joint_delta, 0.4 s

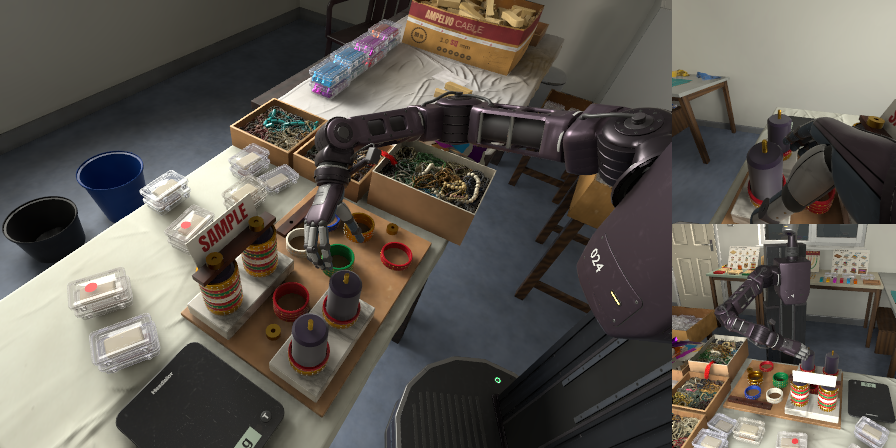R joints 58 47 -60 85 119 -68 -18, 475 -101 167, -47 43 -77, 60 80 8, 79, tips 13 -7 104, 18 85 105, 3 85 105, -11 85 102, -23 85 87. Torso joints 639. Base. Camera 497 326 693, -1 -68 -73, -99 -7 8

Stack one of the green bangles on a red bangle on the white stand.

R429533513393539496364501t500499500i500501500m500500500r500500500l500501500 T501 B500500500
